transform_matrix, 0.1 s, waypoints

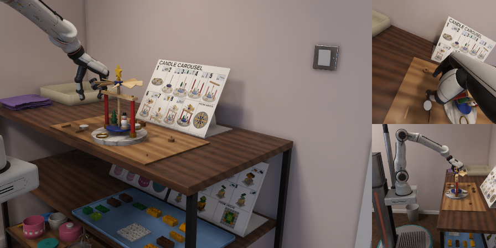R 621 98 139, 5 18 -98, 92 -39 -2, 31, tips 21 30 176, 21 103 178, 9 62 106, -14 57 94, -30 55 84. Base. Camera -521 -1034 456, 83 49 -27, 51 -86 3
matrix: 0.389 0.920 0.049 0.621 0.903 -0.391 0.177 0.098 0.182 -0.025 -0.983 0.139; gripper: 0.031; thumb: 0.021 0.030 0.176; index: 0.021 0.103 0.178; middle: 0.009 0.062 0.106; ring: -0.014 0.057 0.094; little: -0.030 0.055 0.084
base: 0.000 0.000 0.000

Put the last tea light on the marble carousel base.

matrix: 0.613 0.783 0.103 0.582 0.770 -0.622 0.139 0.109 0.173 -0.006 -0.985 0.107; index: 0.021 0.104 0.178; middle: 0.009 0.062 0.104; little: -0.031 0.056 0.084
base: 0.000 -0.001 0.000
